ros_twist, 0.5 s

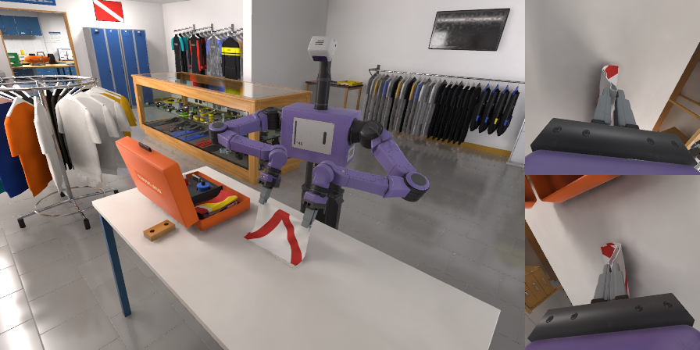R 408 -89 144, 39 -10 -91, -89 22 -41, 3. L 467 144 144, 40 -10 -91, 89 -22 41, 12. Base. Camera 1374 487 776, -78 -47 -41, -52 85 2

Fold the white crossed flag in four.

right_twist: {linear: {x: -0.094, y: 0.023, z: -0.099}, angular: {x: 0.02, y: 0.09, z: 0.00}}
right_gripper: {position: 0.000}
left_twist: {linear: {x: -0.095, y: 0.024, z: -0.099}, angular: {x: 0.02, y: 0.09, z: 0.00}}
left_gripper: {position: 0.006}
cmd_vel: {linear: {x: 0.000, y: 0.000}, angular: {z: 0.000}}
